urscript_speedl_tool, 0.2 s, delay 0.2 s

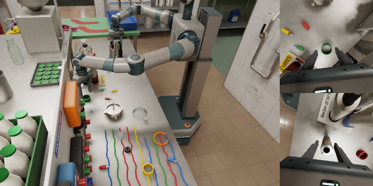R -187 804 1654, 0 100 0, -91 0 -42, 68. L -338 831 983, 0 100 -1, -48 -1 -88, 76. Base. Camera 888, 2 64 77, 100 -4 0

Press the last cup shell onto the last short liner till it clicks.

speedl(in_tool([-0.003, -0.001, -0.021, 0.00, 0.00, 0.00]), a=5) # right
rq_move(196) # right
speedl(in_tool([0.000, 0.000, 0.000, 0.00, 0.00, 0.00]), a=5) # left
rq_move(104) # left
set_base([0.000, 0.000, 0.00])
